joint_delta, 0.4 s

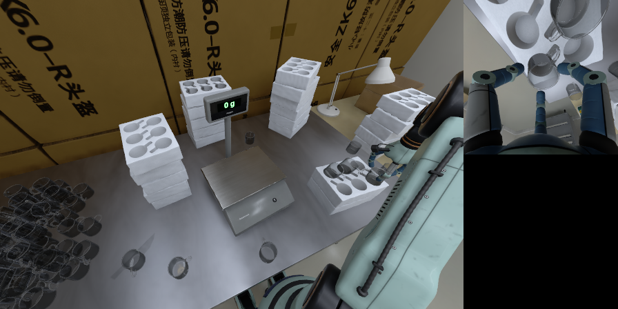R joints 67 35 84 9 58 -11, 207 -520 965, -1 0 -100, 49 -87 -1, 62, tips 0 -39 146, 34 20 146, -34 19 146. Torso joints 257. Base. Head -22 47. Camera 48 180 1505, 63 -26 -73, -38 -93 0

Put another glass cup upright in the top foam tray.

R491438522496538486501i500499500m500500500 B500500500
